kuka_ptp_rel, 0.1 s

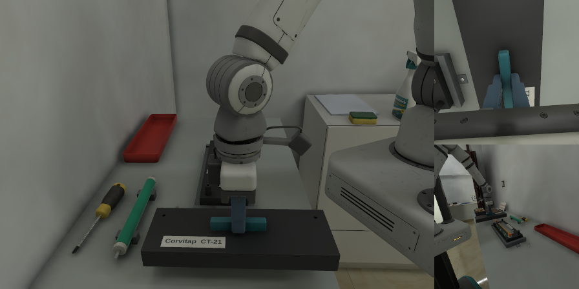R joints -92 29 115 0 37 29, 43 476 92, 0 0 -100, -89 45 0, 13. Torso joints 549. Base. Camera -323 661 422, 84 -35 -43, -39 -92 -2

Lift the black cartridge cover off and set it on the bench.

PTP_REL {A1 -0.07, A2 1.00, A3 0.15, A4 -0.01, A5 -1.17, A6 0.08}
GRIP(0.0)
